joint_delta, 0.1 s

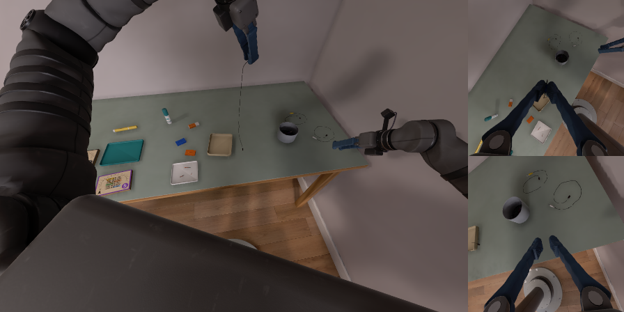R joints 51 60 -55 105 -126 69 6, 604 -276 137, 46 36 -81, 29 -93 -24, 16. L joints 103 38 -70 105 -131 112 -13, 573 116 439, 46 -21 -86, -65 -74 -17, 4. Camera 89 21 636, 55 17 -82, 29 -96 0

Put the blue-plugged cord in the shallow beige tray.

R500500500500499501500500 L479558525535489445480496
